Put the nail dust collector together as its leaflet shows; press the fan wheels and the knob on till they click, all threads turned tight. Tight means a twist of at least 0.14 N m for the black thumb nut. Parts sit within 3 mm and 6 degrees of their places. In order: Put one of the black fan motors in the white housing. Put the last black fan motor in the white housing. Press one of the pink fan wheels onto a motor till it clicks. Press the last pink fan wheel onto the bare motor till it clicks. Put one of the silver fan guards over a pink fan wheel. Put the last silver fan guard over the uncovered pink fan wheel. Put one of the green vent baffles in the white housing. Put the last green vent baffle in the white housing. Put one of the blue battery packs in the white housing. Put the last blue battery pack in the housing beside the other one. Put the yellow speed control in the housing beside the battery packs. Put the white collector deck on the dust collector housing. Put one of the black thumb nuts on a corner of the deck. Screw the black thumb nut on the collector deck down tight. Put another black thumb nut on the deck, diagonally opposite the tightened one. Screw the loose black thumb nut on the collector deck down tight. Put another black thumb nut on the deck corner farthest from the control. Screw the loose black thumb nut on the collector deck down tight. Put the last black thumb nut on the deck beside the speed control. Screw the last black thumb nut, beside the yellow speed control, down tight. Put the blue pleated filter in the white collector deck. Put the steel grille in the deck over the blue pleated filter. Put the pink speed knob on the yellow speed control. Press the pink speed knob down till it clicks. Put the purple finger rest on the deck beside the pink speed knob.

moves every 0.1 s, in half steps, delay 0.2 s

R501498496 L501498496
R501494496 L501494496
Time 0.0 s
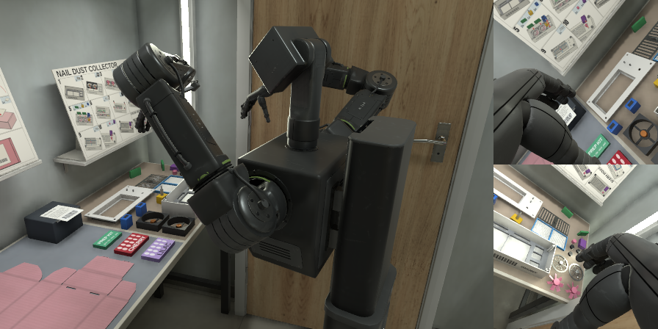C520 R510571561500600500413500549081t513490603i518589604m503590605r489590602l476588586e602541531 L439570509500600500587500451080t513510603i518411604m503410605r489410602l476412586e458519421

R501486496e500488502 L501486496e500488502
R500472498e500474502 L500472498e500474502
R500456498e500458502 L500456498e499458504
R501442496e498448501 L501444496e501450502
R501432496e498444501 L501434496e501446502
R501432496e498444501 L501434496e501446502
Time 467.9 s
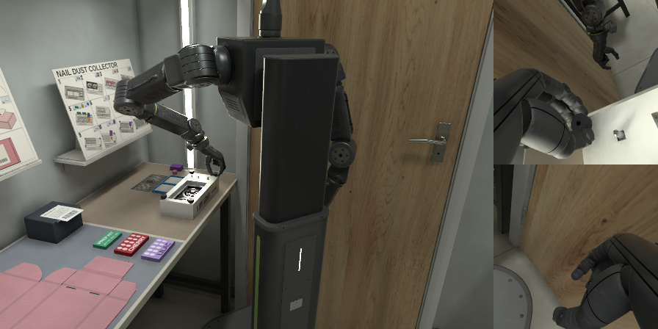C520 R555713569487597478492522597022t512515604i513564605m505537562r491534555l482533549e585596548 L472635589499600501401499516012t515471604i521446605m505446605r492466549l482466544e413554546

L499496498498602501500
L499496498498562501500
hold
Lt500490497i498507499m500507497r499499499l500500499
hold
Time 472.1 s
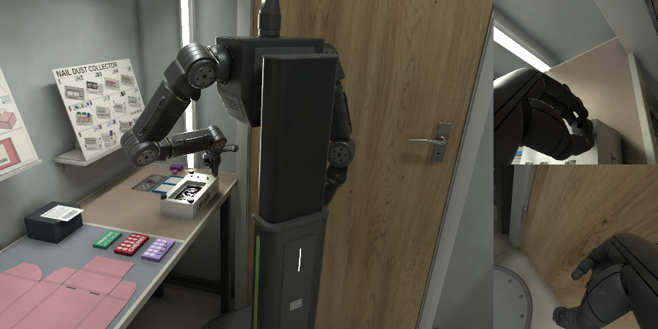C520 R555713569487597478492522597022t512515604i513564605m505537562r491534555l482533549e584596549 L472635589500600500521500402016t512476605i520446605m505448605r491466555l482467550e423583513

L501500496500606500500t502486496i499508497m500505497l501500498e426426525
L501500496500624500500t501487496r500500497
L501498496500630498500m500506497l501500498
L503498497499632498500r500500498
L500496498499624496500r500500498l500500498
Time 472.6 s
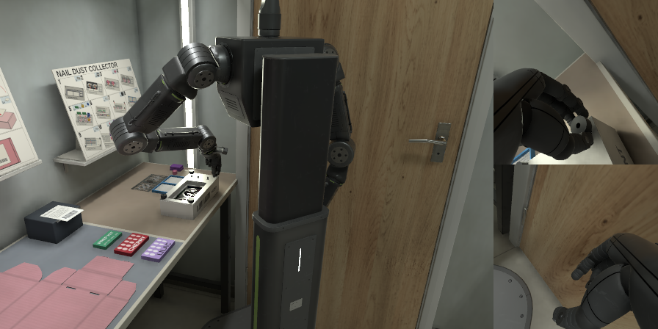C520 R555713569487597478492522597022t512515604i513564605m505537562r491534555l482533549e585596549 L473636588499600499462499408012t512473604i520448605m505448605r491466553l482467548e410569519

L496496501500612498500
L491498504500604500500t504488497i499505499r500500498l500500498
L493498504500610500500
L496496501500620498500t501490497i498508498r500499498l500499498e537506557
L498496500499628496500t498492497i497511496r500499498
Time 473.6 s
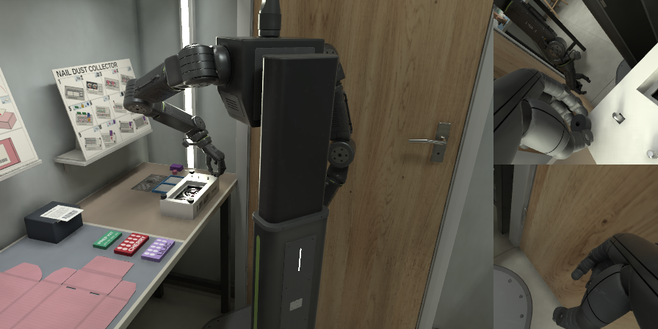C520 R555713569487597477492522597022t512515604i513564605m505537562r491534555l482533549e585596549 L472636589501600501417500556012t513472604i520447605m504447605r492465548l482466544e419553555

hold
L499498498t500490497i499508498r500499499
hold
hold
hold
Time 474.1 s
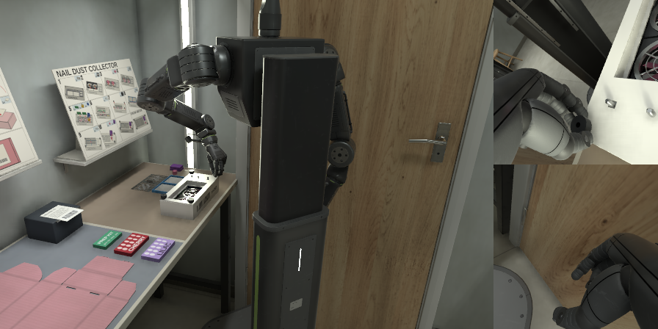C520 R555713569487597478492522597022t512515604i513564605m505537562r491534555l482533549e585596549 L472635589500600501438500578012t513472604i520447605m504447605r492464547l482465543e423553559

L499498496500498500500t500495499i499504499m500504499
L499498496500490500500t500501500i499500500m500501500
L499498496500454500500i500499500m500499500
L499498496500414500500t500502500i500498500m500498500e447500448
L499498496500382500500t500502500i500498500m500498500
L499498496500370500500t500503500i500497500m500497500e431490423
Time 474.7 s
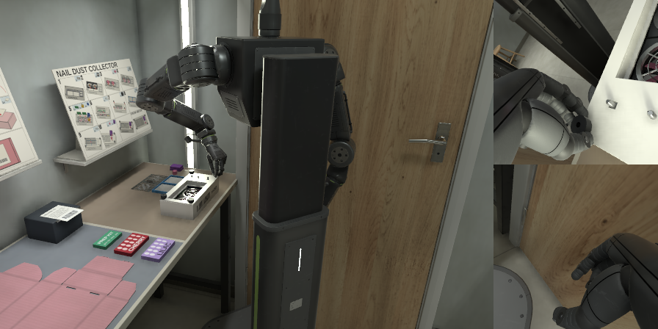C520 R555713569487597477492522597022t512515604i513564605m505537562r491534555l482533549e585596549 L472635589500600501428499569015t512474604i520446606m504446606r492464547l482465543e420553555

L501498496500366498500
L501498496500366498500m500498499e448470446
L503498495501376496500e458476452
L508496494501388494500m500501500e469514434
L512494495501394494500i499501499m500501500e485574395
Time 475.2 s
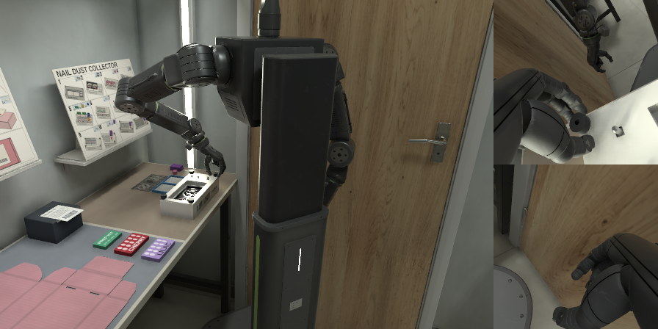C520 R555713569487597478492521597022t512515604i513564605m505537562r491534555l482533549e585596549 L471636589497600500401497485022t512477604i521441606m504442605r492464547l482465543e408549542

L509494496501386496500r500501501l500500501
L502496500502374499500t500501500l500500502
L493498502504364501500t500502500m501500500r500502505l501502504
L493498504505360503500r500501503l500501503
L495498503505358503500r500501503l501502504e589606442
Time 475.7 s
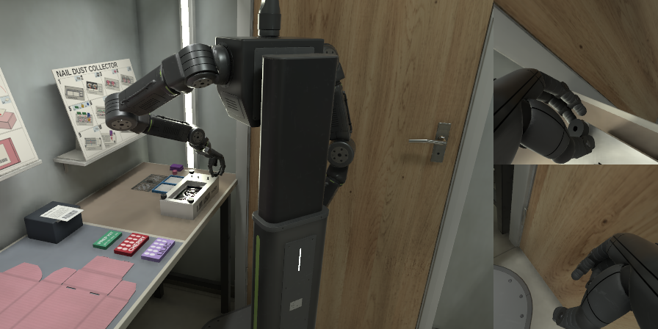C520 R555713569487597478492522597022t512515604i513564605m505537562r491534555l482533549e585596549 L474636588500600497443498418022t512477604i520442605m504443605r492465548l481465544e410568520

L496496501505374503500r500501504l500501503
L496496499503416503500
L496498499503456503500r500500503
Ll500500501
hold
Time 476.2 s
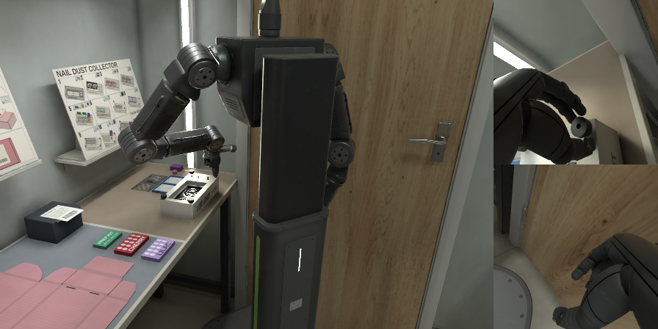C520 R555713569487597478492522597022t512515604i513564605m505537562r491534555l482533549e585596549 L473635589501600499521499402024t512479604i520442605m505443605r492467554l482467549e423584513

hold
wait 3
L502500499
hold
hold
L500500498
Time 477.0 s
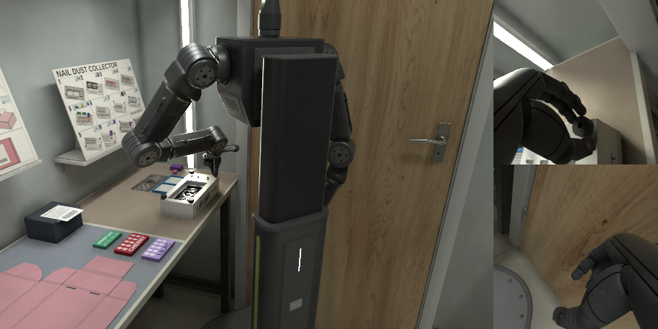C520 R555713569487597478492522597022t512515604i513564605m505537562r491534555l482533549e585596549 L473635589499600500525500403024t512479604i520442605m505443605r492466555l482467550e424584513

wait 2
L500500498500502500500t500497500i500503500m500504500
L500500498500506500500t500496500i500504500
L500500498500508500500m500505500
L500498498500508500500t500497500i500504500m500505500
L500498498500506500500t500497500i500504500m500501500
L500498498500514500500t500501500i500499500
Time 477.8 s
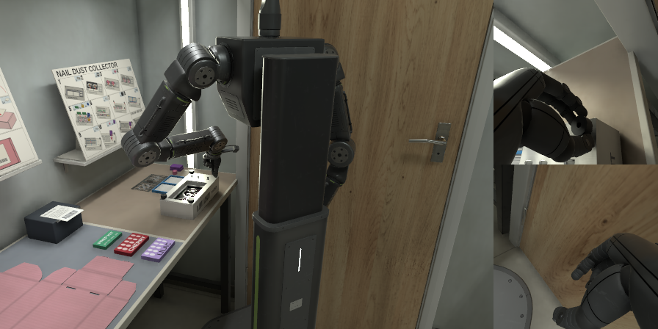C520 R555713569487597478492522597022t512515604i513564605m505537562r491534555l482533549e585596549 L473636588499600500521500402016t512475604i520446605m505447605r492466555l482467550e424584513

L500500498500548500500t501496499i500502499m500503498
L500500498500586500500t501491497i499504498m500506497r500500498l501500498
L500500498499614498500t501488496i499507498m500507497e419416533
L501498496499626498500r500500497
L501498496499630498500l501500498
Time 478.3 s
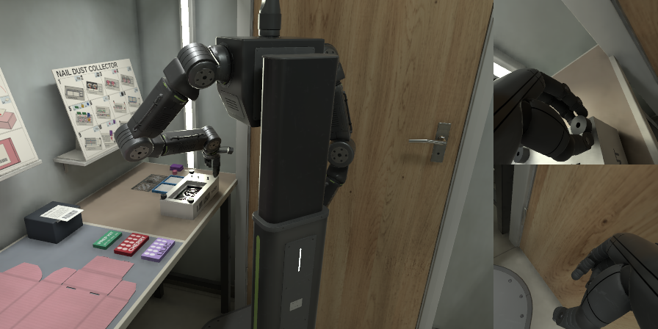C520 R555713569487597478492522597022t512515604i513564605m505537562r491534555l482533549e585596549 L473636588499600500481499402014t513473604i520447605m505448605r492466554l482467549e415576515

L503498497499630498500t502490497r500500498
L499496498500620498500i499505499r500500498l501500498
L494496500500610498500r500500498l500500498
L491498502500606500500
L493496502500614500500r500500498l500500498
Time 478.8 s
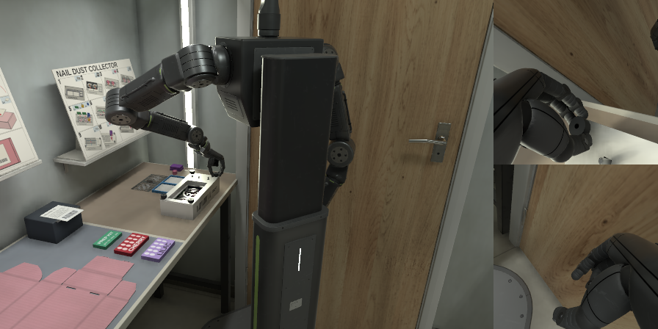C520 R555713569487597477492522597022t512515604i513564605m505537562r491534555l482533549e585596549 L473636588499600500411499454013t512473603i520447605m505448605r492466551l483467546e406553536

L498496500499624498500t500492498i499508498l500499498e543514558
L500498498497630495500
L500498498497632497500t498493498i498509497m500508497r499499499
L499498498498634500500e575504581
L499496498498614500500
